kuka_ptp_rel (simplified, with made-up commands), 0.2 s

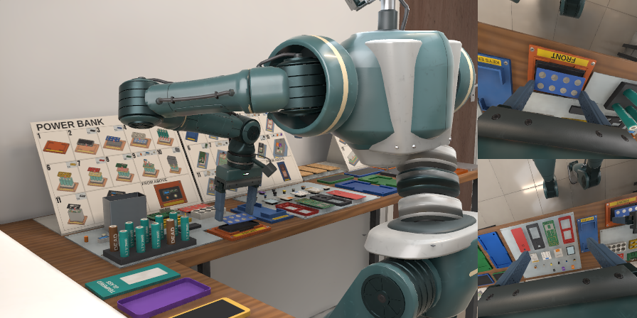R joints 90 44 -76 125 -82 102 -98, 347 -140 217, 0 0 -100, 0 100 0, 110. L joints 85 38 -107 123 66 -77 90, 367 124 41, 15 4 -99, 0 100 4, 86. Torso joints 345. Base. Camera -625 949 402, 75 -64 -17, -65 -76 -2

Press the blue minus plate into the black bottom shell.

L: PTP_REL {A1 -0.45, A2 -0.20, A3 -0.42, A4 0.51, A5 -1.75, A6 -0.14, A7 1.21}
L: GRIP(79.3)
